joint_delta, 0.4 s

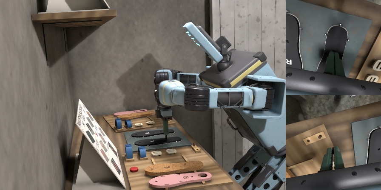R joints 120 58 -77 128 95 -99 70, 412 -244 76, 0 -1 -100, 0 100 -1, 6. L joints 131 21 -94 104 97 -87 83, 467 40 58, 0 0 -100, 0 100 0, 1. Torso joints 304. Base. Camera 793 1574 559, -14 -97 -19, -99 16 -6

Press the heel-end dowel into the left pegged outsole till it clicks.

R511380475440485509559494 L498500497503495502502499 B500500500
